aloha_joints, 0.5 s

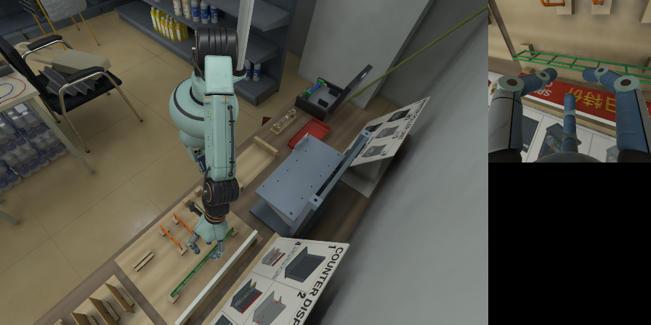R joints 33 41 87 -19 28 -84, 489 -402 108, 13 -36 -92, 40 87 -28, 40, tips 0 -28 147, 25 14 146, -24 14 147. Torso joints 276. Base. Camera 703 -486 898, -41 41 -82, 65 76 5
[0.582, 0.720, 1.525, -0.338, 0.490, -1.469, 0.28, 0.000, -0.028, 0.147, 0.025, 0.014, 0.146, -0.024, 0.014, 0.147, 0.276, 0.000, 0.000, 0.000]

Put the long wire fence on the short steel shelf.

[0.575, 0.801, 1.515, -0.395, 0.426, -1.400, 0.16, 0.000, -0.018, 0.147, 0.018, 0.011, 0.146, -0.017, 0.010, 0.147, 0.276, 0.000, 0.000, 0.000]
